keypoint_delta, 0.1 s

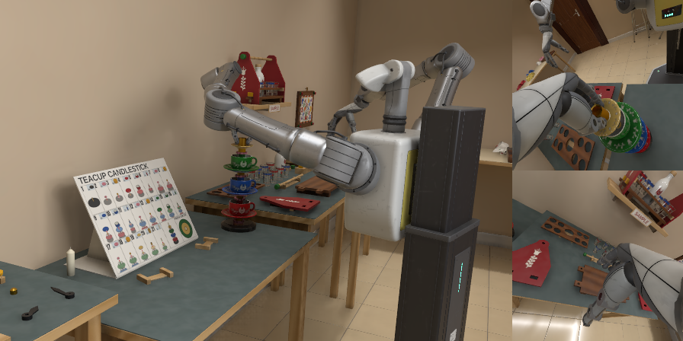R 365 239 2115, 0 100 0, -76 0 65, 104, tips 9 -10 133, 25 112 135, 7 113 135, -11 113 131. L -38 242 1861, 0 100 0, -95 0 -31, 19, tips 16 -32 134, 25 -68 135, 6 -68 134, -11 -47 60. Base. Camera 570, 1 19 98, 100 -5 0

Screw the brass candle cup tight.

R500500500500500501500500501 L502503502512500505485500488t502469488i498515494m501513494r500500500 B500500500
